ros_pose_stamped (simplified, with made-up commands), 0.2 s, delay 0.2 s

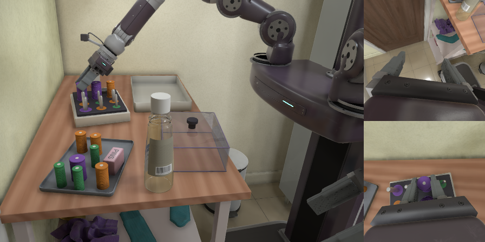R 662 -365 99, 67 10 -73, 14 -99 -1, 33. L 294 401 131, 63 -27 -73, -50 -86 -11, 94. Camera 591 657 440, -25 -87 -43, -97 25 5
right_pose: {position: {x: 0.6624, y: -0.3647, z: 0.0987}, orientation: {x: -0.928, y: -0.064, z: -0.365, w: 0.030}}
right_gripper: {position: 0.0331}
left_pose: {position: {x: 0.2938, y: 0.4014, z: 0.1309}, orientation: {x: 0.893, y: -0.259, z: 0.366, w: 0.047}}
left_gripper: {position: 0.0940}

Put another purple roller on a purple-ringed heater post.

right_pose: {position: {x: 0.6625, y: -0.3648, z: 0.0990}, orientation: {x: -0.928, y: -0.065, z: -0.365, w: 0.029}}
right_gripper: {position: 0.0431}
left_pose: {position: {x: 0.2936, y: 0.4014, z: 0.1310}, orientation: {x: 0.892, y: -0.259, z: 0.367, w: 0.046}}
